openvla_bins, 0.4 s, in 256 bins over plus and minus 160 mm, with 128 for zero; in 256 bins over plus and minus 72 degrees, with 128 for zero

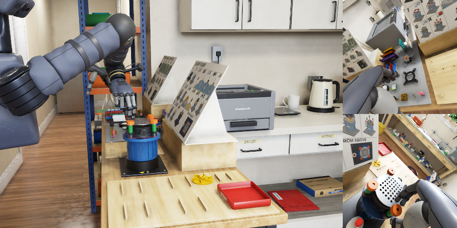R -158 3 1249, 4 99 17, 43 14 -89, 30, tips 15 24 124, 24 70 126, 7 69 125, -10 40 66, -22 39 60. L -318 -99 1527, 1 98 20, -85 12 -52, 96, tips 15 12 123, 21 -106 124, 4 -106 125, -13 -107 122, -28 -104 102. Base. Camera 446, -1 -98 -20

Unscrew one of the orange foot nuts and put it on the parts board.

128 128 128 127 127 128 50 128 132 128 128 123 128 128 124 128 128 128 128 128 128 128 128 128 128 128 128 128 255 128 128 128 128 128 128 128 128 128 128 128 128 128 128 128 128 128 128
